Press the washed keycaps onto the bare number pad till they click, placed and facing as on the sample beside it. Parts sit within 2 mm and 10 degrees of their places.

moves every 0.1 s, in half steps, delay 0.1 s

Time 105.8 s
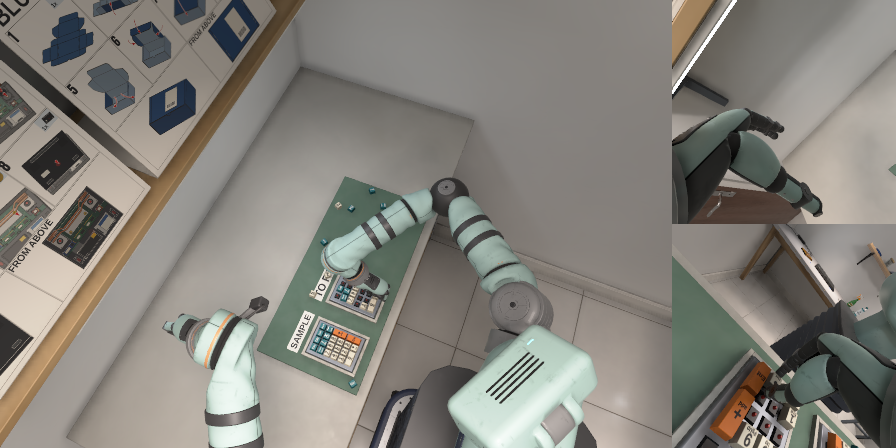C563 R520805354498600498591501459007t513526605i513555606m505537559e562742391 L441703300500600500592500460081t513510603i518411604m503410605e477689223

R500476496509500512500t500491499i500508499m500500502
R492478501510500513500i500505499
R482486505510500513500t500496499m500500502
R482494505508500510500
R488498502504500505500
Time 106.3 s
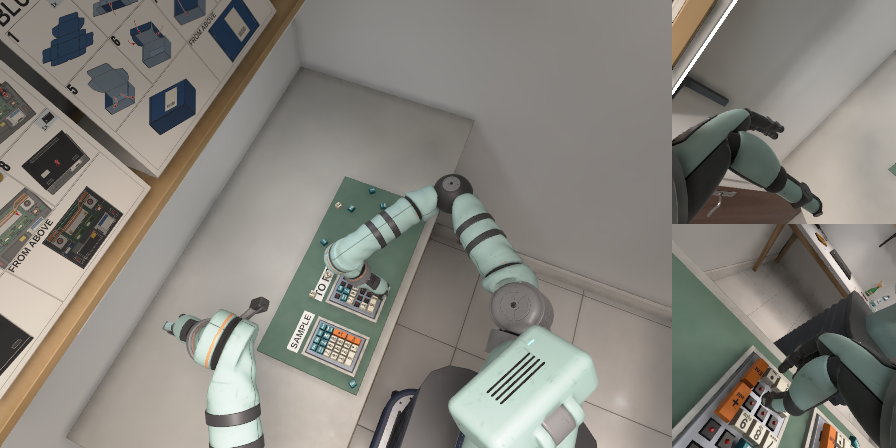C563 R517801355487599506590514459019t513518604i513561605m505537561e563739391 L441703300500600500592500460081t513510603i518411604m503410605e477689223

Rm500500501
R499496498
hold
hold
R501504497
R501510497
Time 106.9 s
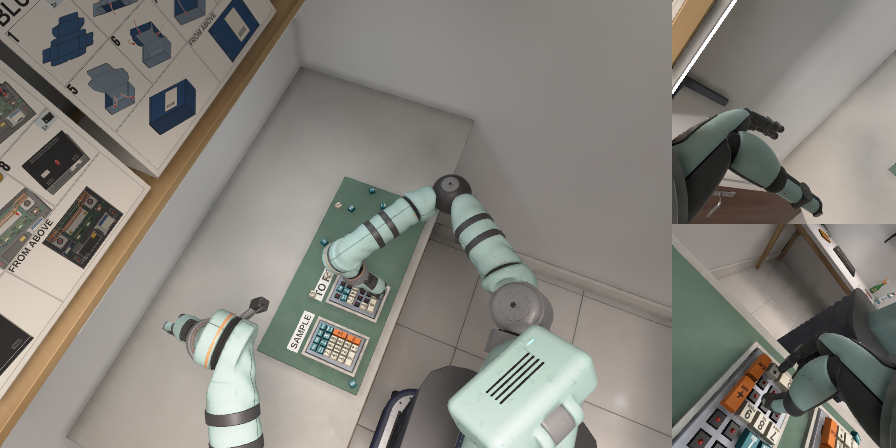C563 R516802356486599506590515460019t513518604i513561605m505537562e563740391 L441703300500600500592500460081t513510603i518411604m503410605e477689223

R501512497
R502516499i499500501
R500518500
R499518503
R497518503
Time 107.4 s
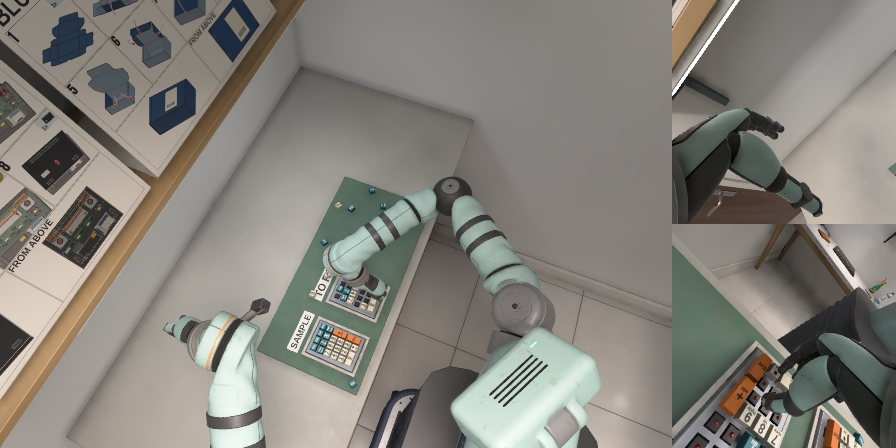C563 R517803355487599506590515459018t513518604i513558604m505537562e562741391 L442703300499600500592500460081t513510603i518411604m503410605e477689224

Ri499504502
R496518501
Ri499504502
R496516501i499505502
R496500501
